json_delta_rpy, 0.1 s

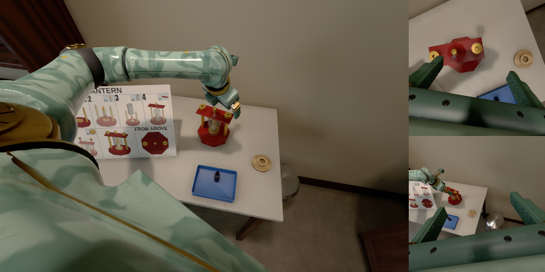R 375 -202 1448, 62 60 -50, 74 -66 11, 110. L 501 264 1050, 40 2 -92, -18 -98 -10, 110. Base. Head 37 53. Camera 91 44 1488, 48 36 -80, 60 -80 0

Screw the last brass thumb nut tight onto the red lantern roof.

{"left": {"position": {"x": -7.8, "y": -0.6, "z": 8.9}, "rotation": {"roll": -1.8, "pitch": -3.5, "yaw": 3.3}}}
